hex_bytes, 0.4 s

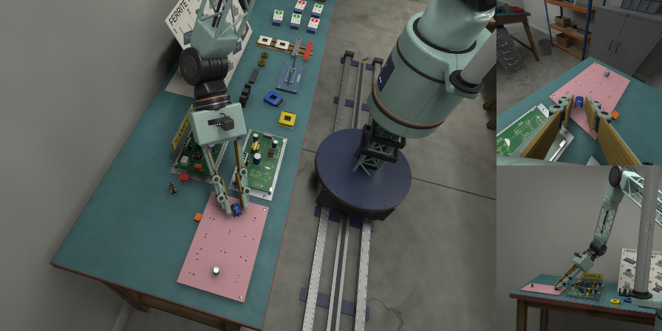R 19 731 368, 25 69 -68, -94 2 -33, 32. Base. Camera 772, 6 84 55, 100 -7 0

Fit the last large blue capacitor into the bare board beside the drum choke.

7E8802818800800800FFF800800800
